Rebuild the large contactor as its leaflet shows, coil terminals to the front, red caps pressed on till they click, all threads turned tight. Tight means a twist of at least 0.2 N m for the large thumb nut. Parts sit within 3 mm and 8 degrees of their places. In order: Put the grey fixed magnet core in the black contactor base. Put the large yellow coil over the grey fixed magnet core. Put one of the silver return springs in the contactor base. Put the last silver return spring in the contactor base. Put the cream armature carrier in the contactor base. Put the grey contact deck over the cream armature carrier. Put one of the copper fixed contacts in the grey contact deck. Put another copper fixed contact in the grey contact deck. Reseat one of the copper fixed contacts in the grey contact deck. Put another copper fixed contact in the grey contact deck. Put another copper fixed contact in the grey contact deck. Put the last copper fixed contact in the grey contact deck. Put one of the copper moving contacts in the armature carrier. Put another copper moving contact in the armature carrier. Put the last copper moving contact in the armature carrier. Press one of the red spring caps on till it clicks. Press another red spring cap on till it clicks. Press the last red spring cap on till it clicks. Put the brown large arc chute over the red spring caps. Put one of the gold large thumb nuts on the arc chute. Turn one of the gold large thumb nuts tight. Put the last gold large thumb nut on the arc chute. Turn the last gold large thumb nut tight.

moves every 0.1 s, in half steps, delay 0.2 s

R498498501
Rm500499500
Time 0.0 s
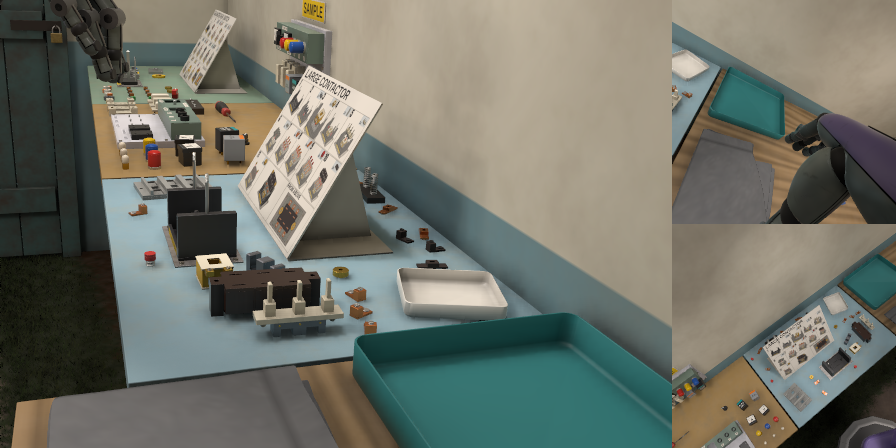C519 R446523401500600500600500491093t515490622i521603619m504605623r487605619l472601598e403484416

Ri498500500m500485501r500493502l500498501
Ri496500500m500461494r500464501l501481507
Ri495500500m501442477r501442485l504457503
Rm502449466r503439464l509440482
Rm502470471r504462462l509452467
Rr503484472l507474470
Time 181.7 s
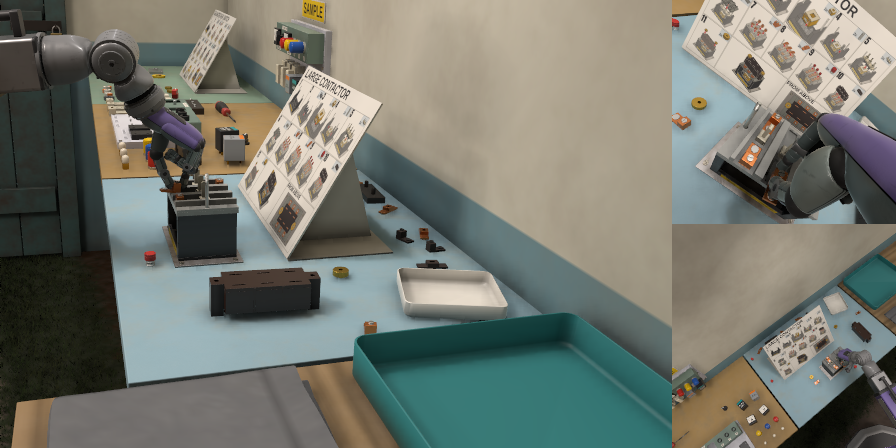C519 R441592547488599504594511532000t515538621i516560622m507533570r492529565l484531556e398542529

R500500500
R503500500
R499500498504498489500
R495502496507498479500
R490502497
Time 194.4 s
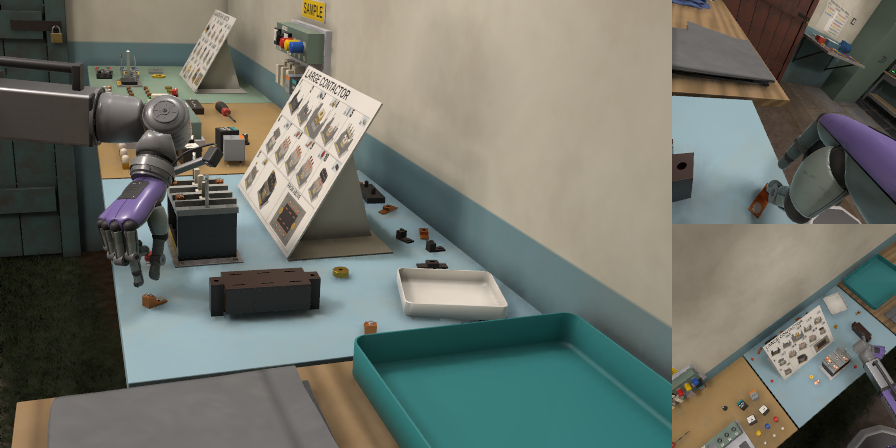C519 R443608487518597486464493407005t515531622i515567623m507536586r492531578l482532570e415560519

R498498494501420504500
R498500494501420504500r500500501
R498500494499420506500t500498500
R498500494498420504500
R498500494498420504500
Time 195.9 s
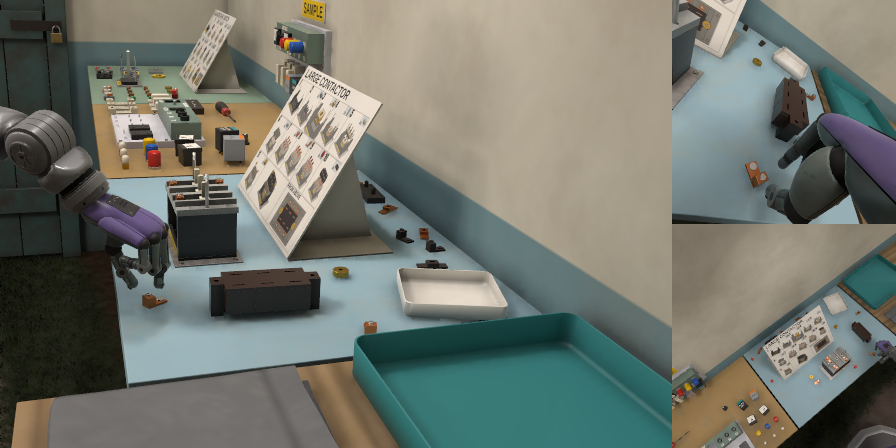C519 R442609485504600506600496503007t515530622i515566623m507536587r491531579l482533570e388559486

R500500497496420498500
R500498497496424498500
R499500496499430498500
R499504498499444498500
R499508498500462500500
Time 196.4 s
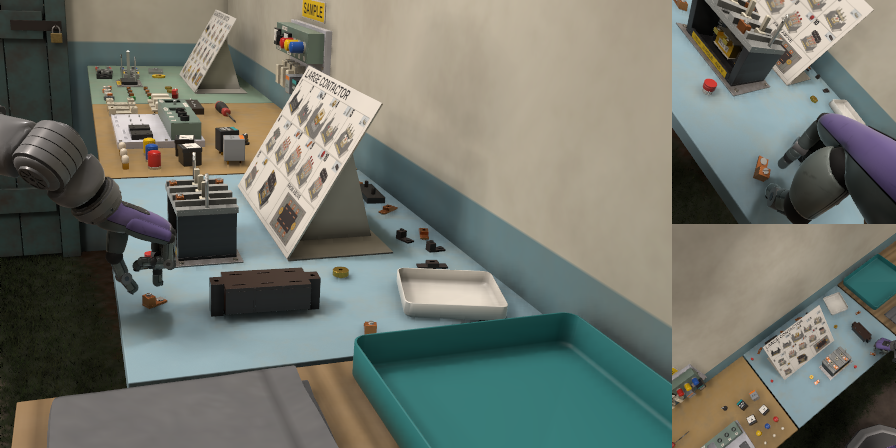C519 R442610485502600502573497568007t515530622i515566623m507536587r491531579l482533570e400559471

R499504498500482500500
hold
hold
R500506510501502502500
R502512519501504502500
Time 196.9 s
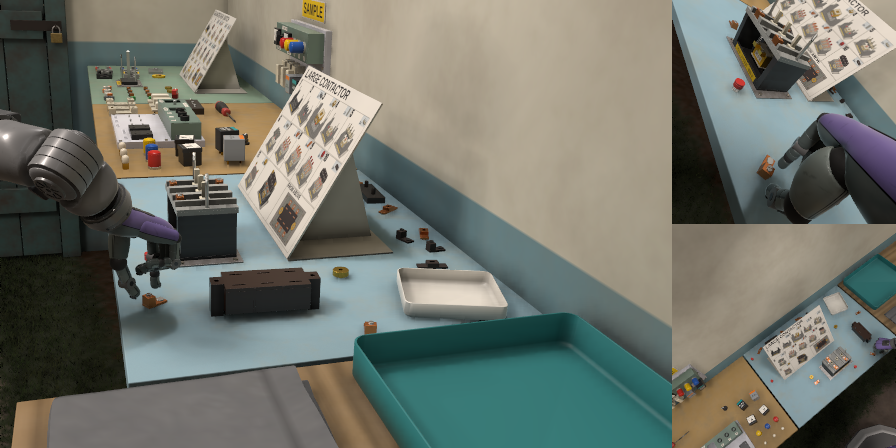C519 R442611484502600502561497579007t515530622i515566623m507536587r491531579l482533570e404560468

R500514520500506500500
R498514514
R498516507500502500500
R500516503t500502500i500498500
R500510500t500505500i501495499
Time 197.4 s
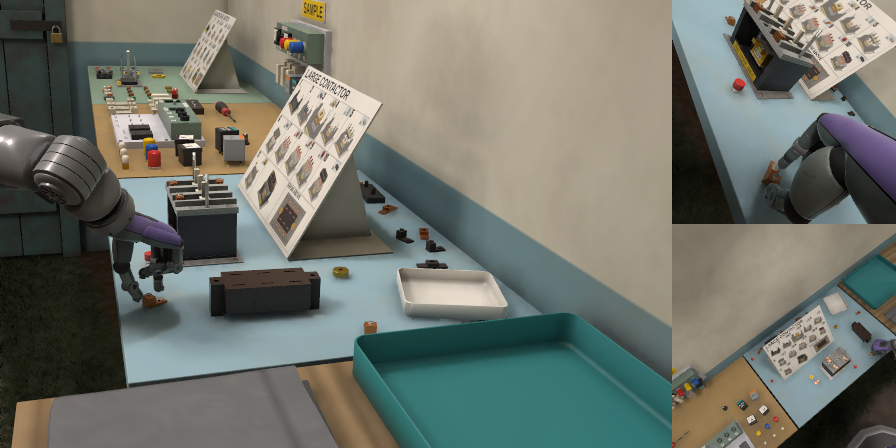C519 R443614488502600503563497578007t515530622i515566623m507536587r491531579l482533570e404563471

hold
R499500498t500504500
Rt499504500i499502500
Rt500504500i499504501
Rt500504500
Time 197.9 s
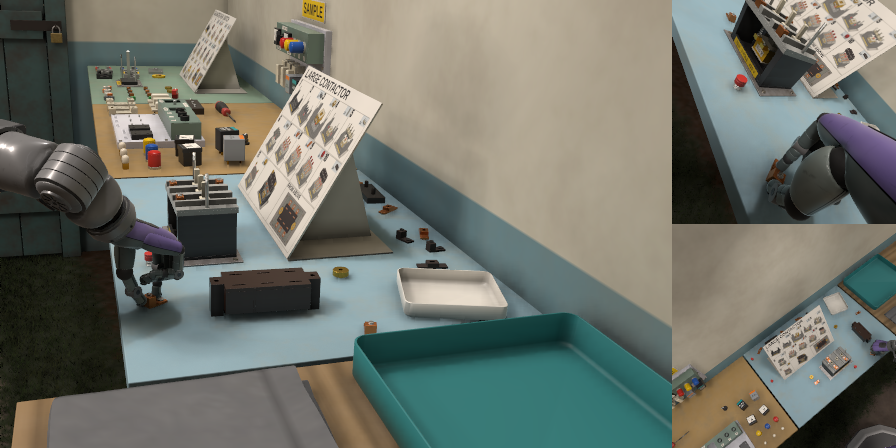C519 R443616488502600503563497578000t515535622i516562622m507536587r491531579l482533570e404564471

Rt500504500
Rt500504500i500498500
Rt500505500i501496500
Ri501495499
Rt500503499i500498500r500500499
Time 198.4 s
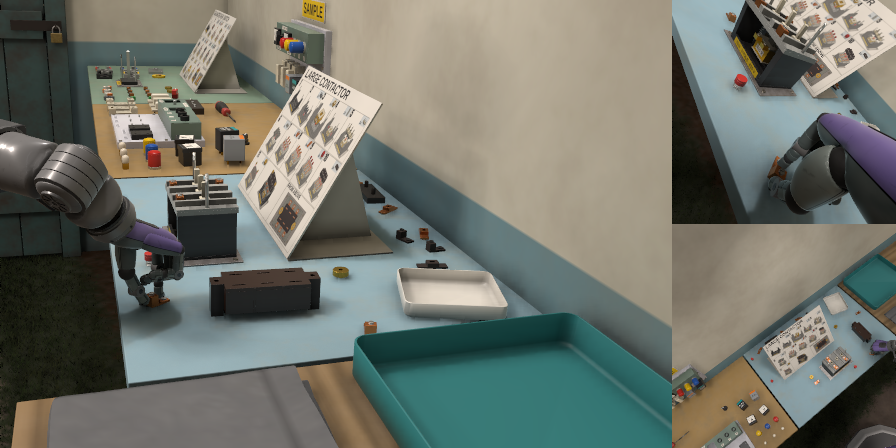C519 R443616488502600503563497578000t515539623i516564622m506536587r491531579l482533570e404564471

Rt501509496i501493499m500499497r500499497l501499499
Rt502515493i502488497m500498496r500499496l501499496
Rt501516492i502485496m500498496r500499496l502499496
Rt501516493i502485496m500498496r500499496l502499496
Rm500498496r500499496l502500496
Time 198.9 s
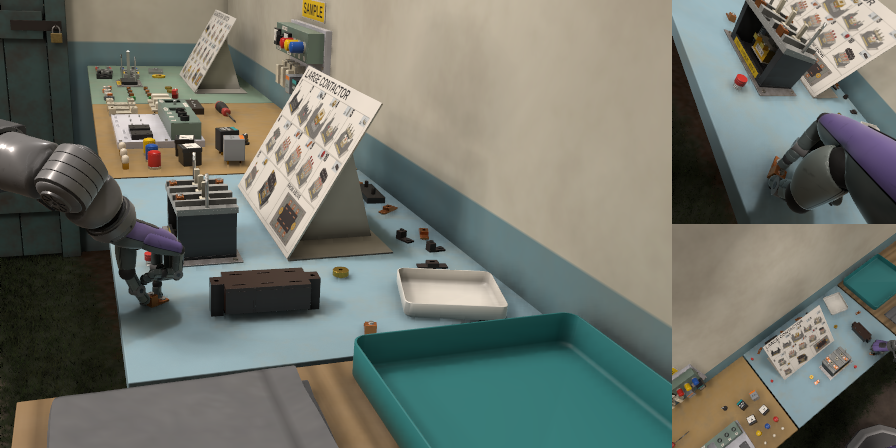C519 R443616488502600503563497578000t516540622i516562622m506536586r492530575l482532567e404564471

Rm500498496r500499496l501499496
Rm500498496r500499496l501499496
Rm500498496r500499496l500499496
R497488500m500498496r500499496
R497468500m501499496r500499496l500500498
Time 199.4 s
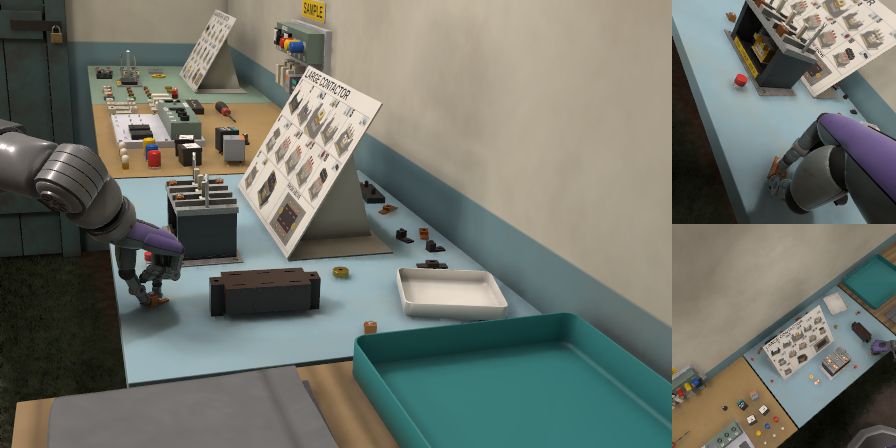C519 R443616488502600503563497578000t515540622i516562622m506535583r492529570l484530561e404564471

R498450514500504500500m501499496r500499496l500501498
R498442540497512500500
R495440572493520498500m500499496r500500497
R494436596490526497500
R494432609490530497500m500499496r500501498
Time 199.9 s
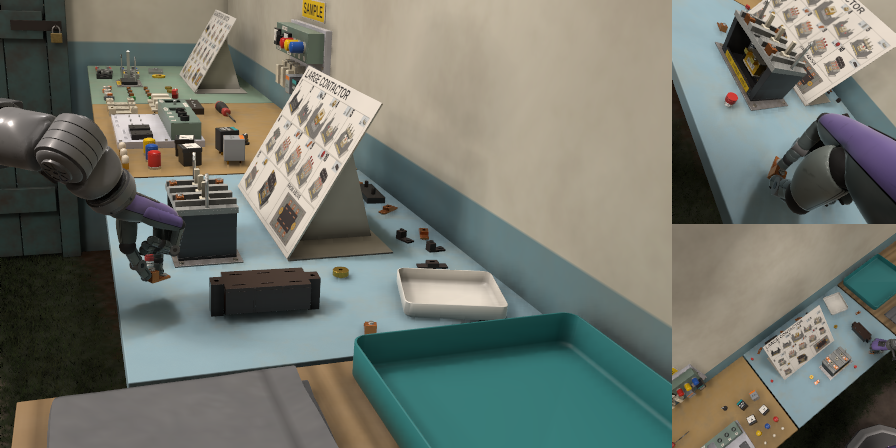C519 R443605495502600500569498573000t515540622i516562622m507534579r492528566l483531557e401555479

R493430612490530497500t502515494m500499496r500501498
R492430613490530497500
R493430615490532497500m500499496r500501498
R494444619489534499500m500499496
R495466621490534500500
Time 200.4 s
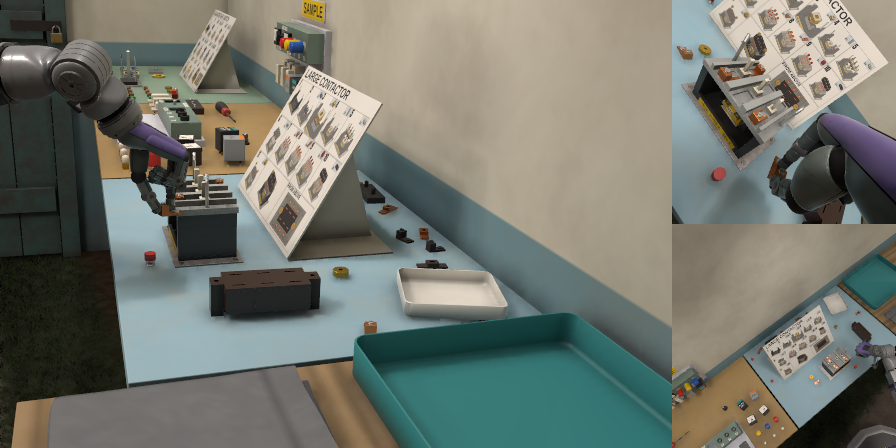C519 R441588522503599490585503552000t515540622i516562622m507533574r492529565l483531557e393540510

R495486611490530500500
R495498588493524501500
R496514559496516501500
R498536527
R499540506
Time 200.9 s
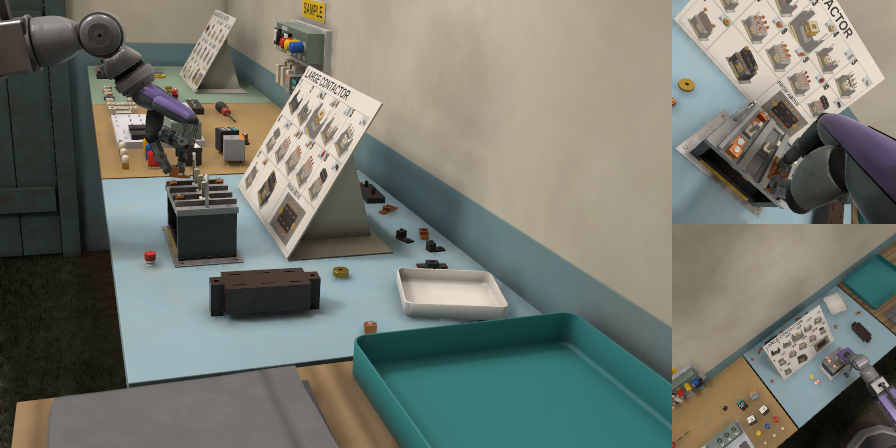C519 R440584545499598482595506532000t515540622i516562622m507532571r492529564l483531557e391536535

hold
R498504497
R498498497
hold
hold
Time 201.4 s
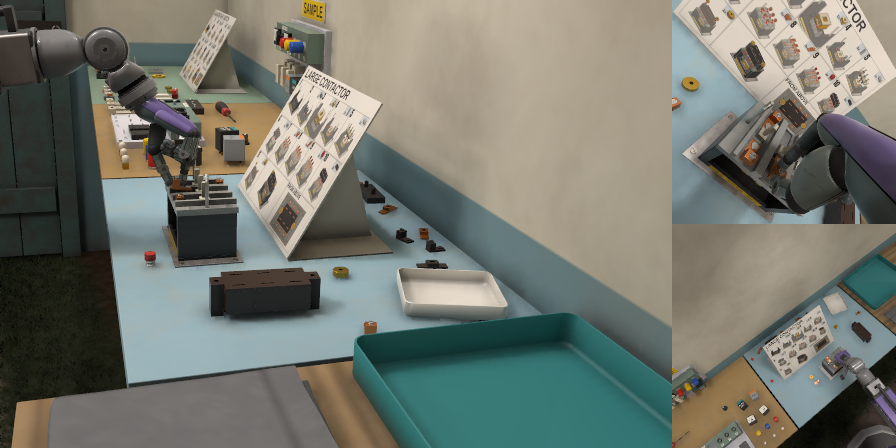C519 R440590547499598482595507530000t515540622i516562622m507532571r492529564l483531557e391541538

R499502496500502497500
R499506496499502496500
R499510496
R498508497
R498506497
R499502498
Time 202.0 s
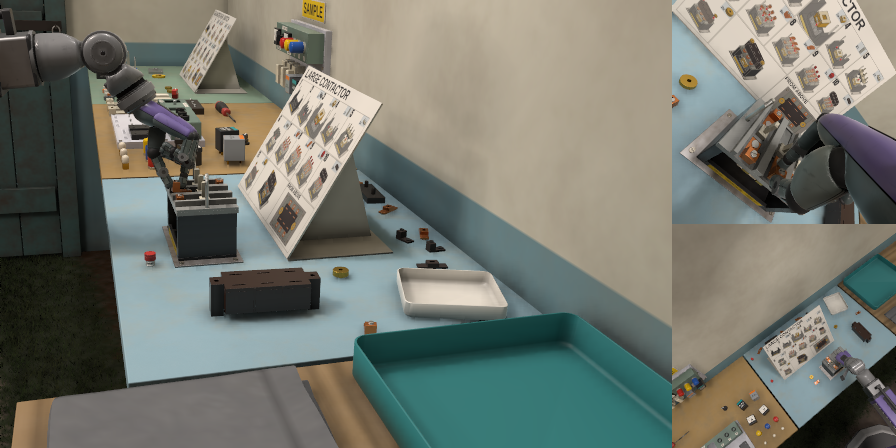C519 R440592547500598481595505529000t515540622i516562622m507532571r492529564l483531557e390543538

R502500499
R503498500500500497500
R499500498503500488500
R495504496505500481500
R492504499506500485500
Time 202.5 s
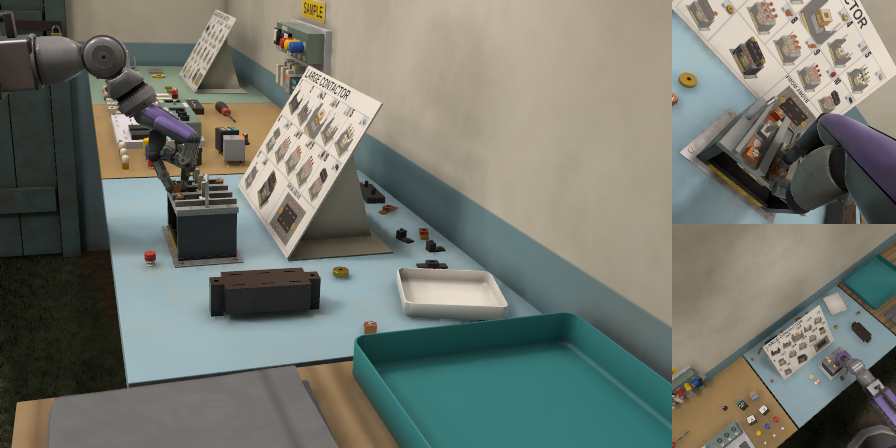C519 R441593547502598482596504529000t515540622i516562622m507532571r492529564l483531557e389544538

R493500501505500494500
R496500498513500500500t503515494m500500499
R499502493522500506500
R501502489525498509500
R501502489521498507500
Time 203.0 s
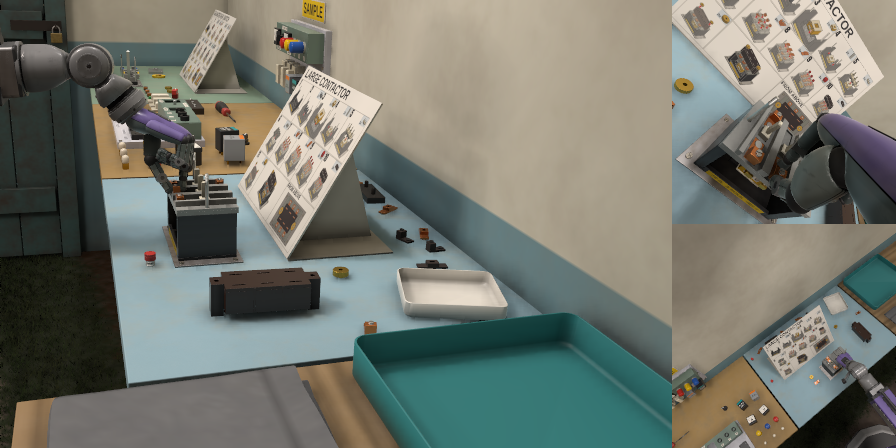C519 R440594547510599487595495529000t515540622i516562622m507533571r492529564l483531557e385547536

R501500492512500503500
R499500496
hold
hold
Rt502511495i502489497
